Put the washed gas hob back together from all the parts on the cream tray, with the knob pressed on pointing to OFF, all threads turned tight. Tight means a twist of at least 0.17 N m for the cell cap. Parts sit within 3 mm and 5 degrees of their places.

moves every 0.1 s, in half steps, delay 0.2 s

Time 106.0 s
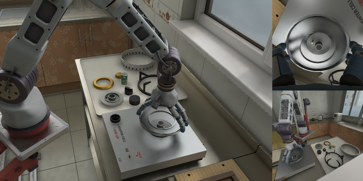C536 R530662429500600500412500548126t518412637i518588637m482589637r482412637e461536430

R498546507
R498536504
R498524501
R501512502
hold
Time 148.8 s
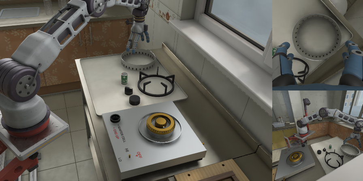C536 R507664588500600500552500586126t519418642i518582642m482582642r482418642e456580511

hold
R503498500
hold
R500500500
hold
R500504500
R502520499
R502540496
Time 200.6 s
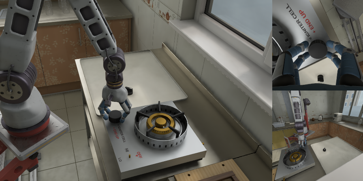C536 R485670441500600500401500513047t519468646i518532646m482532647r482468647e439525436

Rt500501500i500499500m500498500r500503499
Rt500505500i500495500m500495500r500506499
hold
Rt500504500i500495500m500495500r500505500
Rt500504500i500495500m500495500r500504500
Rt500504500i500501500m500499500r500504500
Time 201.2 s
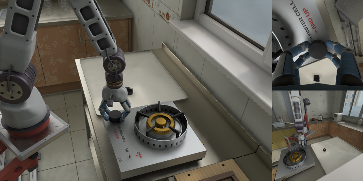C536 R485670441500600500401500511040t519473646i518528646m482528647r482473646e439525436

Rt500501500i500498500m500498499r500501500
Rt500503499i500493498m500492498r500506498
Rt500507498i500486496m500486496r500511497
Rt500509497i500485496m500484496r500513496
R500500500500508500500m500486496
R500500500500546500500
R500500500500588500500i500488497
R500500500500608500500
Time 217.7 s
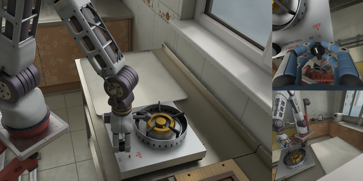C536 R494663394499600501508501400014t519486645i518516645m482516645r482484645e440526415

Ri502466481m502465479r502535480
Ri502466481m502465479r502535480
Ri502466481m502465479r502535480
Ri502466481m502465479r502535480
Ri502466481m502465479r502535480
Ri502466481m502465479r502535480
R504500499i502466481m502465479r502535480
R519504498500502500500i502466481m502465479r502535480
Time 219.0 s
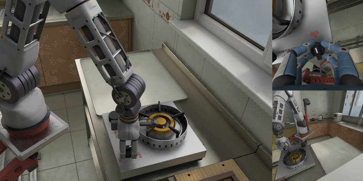C536 R501667394500600500507500400014t519486645i518516645m482516645r482484645e446529414

R500514500i502466481m502465479r502535480
R500518500i502466481m502465479r502535480
R500512500i502466481m502465479r502535480
Ri502466481m502465479r502535480
Ri502466481m502465479r502535480
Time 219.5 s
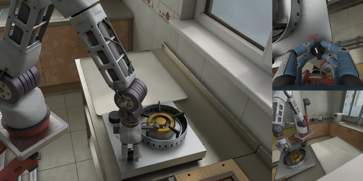C536 R501670394500600500507500400014t519486645i518516645m482516645r482484645e449531413

Ri502466481m502465479r502535480
Ri502466481m502465479r502535480
Ri502466481m502465479r502535480
R500502500i502466481m502465479r502535480
R500506500i502466481m502465479r502535480
R500512500i502466481m502465479r502535480
R500518500i502466481m502465479r502535480
R500518500t498522489i502466481m502465479r502535480
R500522500i502467482m502465480r502535480
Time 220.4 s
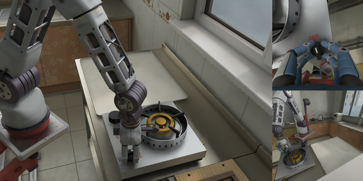C536 R501672394500600500507500400014t519486645i518516645m482516645r482484645e450532412

R500526500t499524487
R498526501
hold
R500518500
R500508500
R500502500
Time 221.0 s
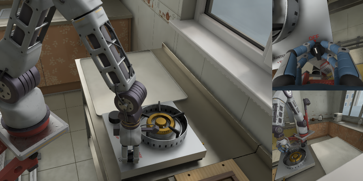C536 R501672394500600500507500400014t520486645i518516644m482516645r482484645e451532412

R500496500
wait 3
Rt499512494i500482492m500481492r500519492
Rt500499500i500499500m500499500r500501500
Ri500501500m500501500r500499500
hold
Rt500501500
Rt500500499i500500499m500500499r500500499
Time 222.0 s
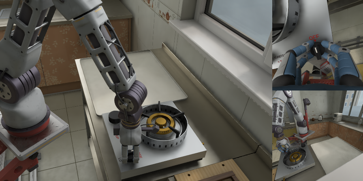C536 R501672394500600500507500400019t520483646i518518645m482518646r482481645e450532412

Rt500496500i500504500m500504500r500496500
Rt499489500i500510501m500510501r500490501
R500498500t498487500i500512501m500512501r500488501
Rt498492501i500508501m500508501r500493501
Rt499498501i500502501m500503501r500498501
Rm500499501
Rm500499500
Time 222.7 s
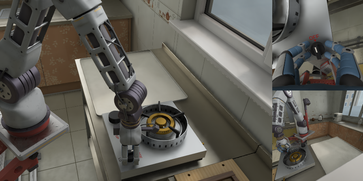C536 R501671394500600500507500400042t518471646i518529646m482529647r482471647e450531412

Rr500501500
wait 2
R500478500
R500452500
R500426500
R500412500
R500402500
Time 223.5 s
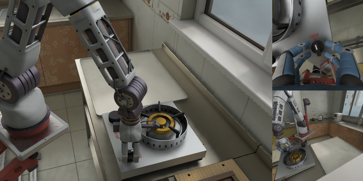C536 R501665394500600500507500400040t518472647i518528647m482528647r482472647e443528415

R500406500
R500424500
R500444500
R502470499
hold
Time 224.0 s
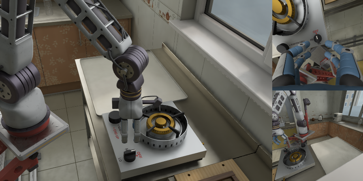C536 R501641394500600500507500400040t518472647i518528647m482528647r482472647e429522421

hold
hold
hold
hold
hold
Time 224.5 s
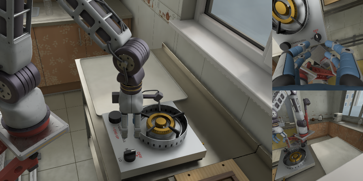C536 R501639394500600500507500400040t518472647i518528647m482528647r482472647e429522421

hold
hold
hold
hold
hold
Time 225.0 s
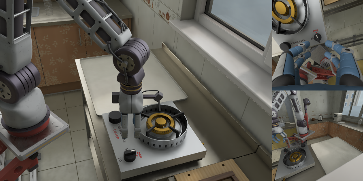C536 R501639394500600500507500400040t518472647i518528647m482528647r482472647e429522421

done
